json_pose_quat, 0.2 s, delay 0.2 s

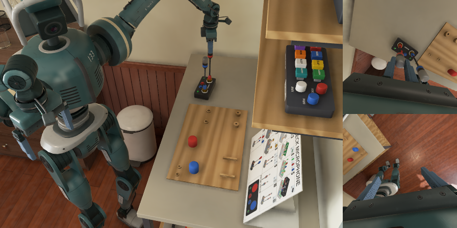R 321 -265 533, 0 0 -100, 0 -100 0, 110. L 209 683 232, 0 1 -100, 60 -80 -1, 24. Base. Camera 931 -518 1152, -46 55 -69, 80 59 -6
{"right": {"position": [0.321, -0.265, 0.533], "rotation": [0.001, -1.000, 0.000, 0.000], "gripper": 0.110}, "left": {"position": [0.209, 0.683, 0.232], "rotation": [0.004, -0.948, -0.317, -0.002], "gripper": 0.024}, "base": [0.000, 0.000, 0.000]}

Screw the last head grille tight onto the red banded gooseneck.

{"left": {"position": [0.209, 0.683, 0.231], "rotation": [0.006, -0.983, -0.185, 0.002], "gripper": 0.014}}
